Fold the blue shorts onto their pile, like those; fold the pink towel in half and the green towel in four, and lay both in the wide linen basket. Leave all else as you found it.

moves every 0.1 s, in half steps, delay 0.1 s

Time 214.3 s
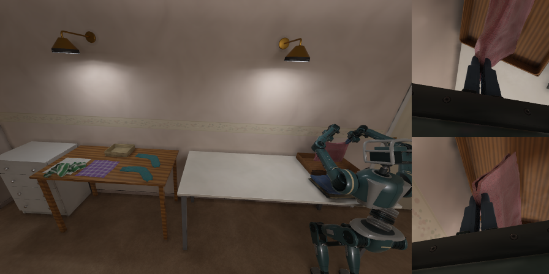C523 R861671634503586551495551414004e901643547 L801671637503586551495551414005e744650567

R542512549520502499500 L541514550520500499500e536506505
R542514549520500499500 L540514549520500499500
R544516550520500499500 L541516550520500499500
R545518551520500499500 L541518550520500499500
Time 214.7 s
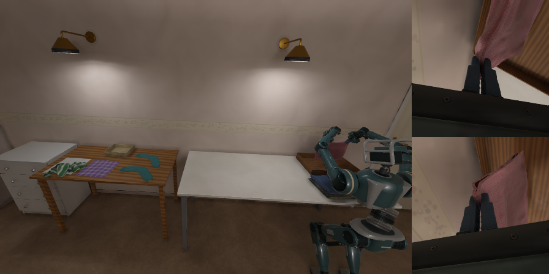C523 R870674644504578562495562422004e905648547 L810674648503579562496562421005e752653569

R545518548520500499500 L541520547520500499500
R542520546520500499500 L538520547521500500500
R539520543520500499500e514518502 L537522546520500499500
R536522543517500499500e510518504 L534522543520500499500
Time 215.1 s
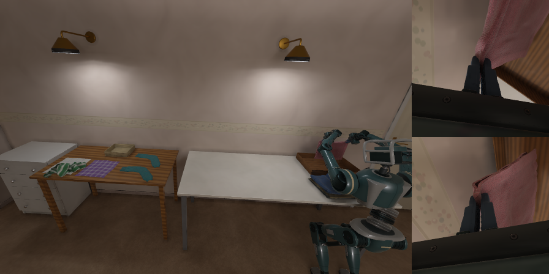C523 R878678653504571571496571429004e908652548 L818678656504571571496571429005e759656570

R532520539517500499500e509520505 L529522539517500499500
R529524537517500499500e509524508 L525522535517500499500
R523524534516500501500e506520505 L520524534516500501500
R519522530514500499500 L516524530514500499500
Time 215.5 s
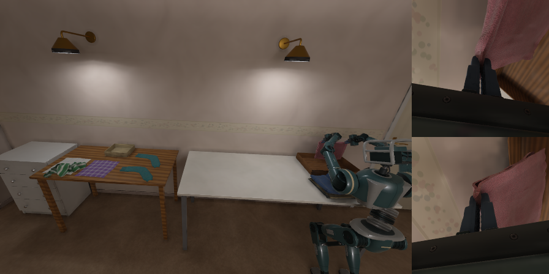C523 R885684662504561579496579439004e910657549 L825684665505561579496579439005e769663571

R517520526513500498500 L513524528511500499500
R514522523511500499500 L511522523511500499500
R512520519508502500500 L510520519510500501500
R508518515506502500500 L506516514508500500500
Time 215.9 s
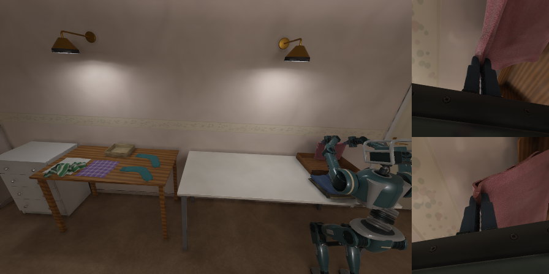C523 R888688666504556583497583444004e911660550 L827688670505556583497583444005e772667571

R506512511506500500500 L503512511506498500500
R505508510506500500500 L502508510
R504504504 L502504504503500500500
hold
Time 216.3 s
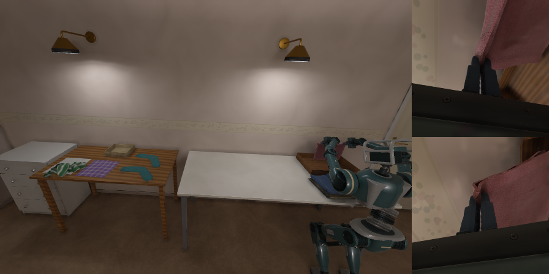C523 R889691669505553585497585447004e910662551 L828691672505553585497585447005e775670571

hold
hold
R501506496500500500500 L500506497
R500512492 L500512492499500501500
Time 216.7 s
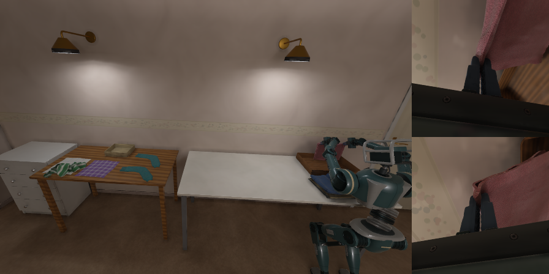C523 R889691668505553584497585447004e911662551 L828691672505553585497585447005e774670571

R501518487497500500500 L499518489
R502520486 L499520486497498500500
R501522484497500500500 L498522485
R499524483496500499500 L499522483497500500500
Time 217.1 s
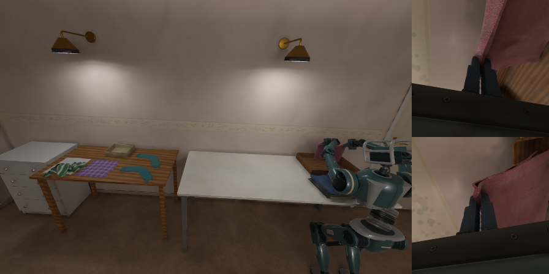C523 R889696665504555583497583445004e913663549 L828695669505555584497584445005e770670572

R500526482496502499500 L499524483494500500500e485496502
R502526480494502500500 L499526480494500500500
R502526477494500500500 L499524477494500500500
R499526475494500500500 L499526475493500502500
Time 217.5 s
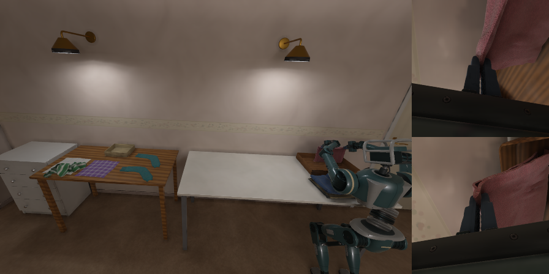C523 R889700662505558581496581442004e915663548 L828700665505558582497582442005e768669573

R500526473492500500500 L498526472492500500500
R500526470492500500500 L500526470492500500500
R500526467492500500500 L498526469492500500500
R500528467489500501500 L500526467489500501500
